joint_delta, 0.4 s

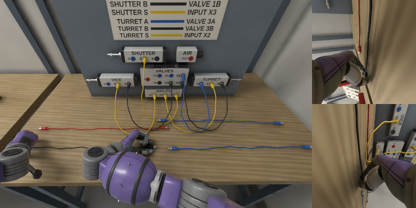R joints 57 -13 -73 68 -35 -113 34, 444 24 11, 5 -83 -56, 100 5 1, 8, tips 14 31 125, 15 63 126, 6 44 74, -10 41 66. L joints 46 74 -63 99 -13 -61 51, 443 546 10, 7 83 -56, -100 7 -1, 8, tips 14 -31 124, 15 -64 126, 6 -43 74, -10 -40 66. Torso joints 441. Base. Head 0 45. Camera 163 0 528, 71 0 -70, 0 -100 0

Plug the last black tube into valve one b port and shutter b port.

R500500500499501501500492t501508500i501492500m500500500r500500500 L500500500498501502501493t501493500i501508500m500500500r500500500 B500500500
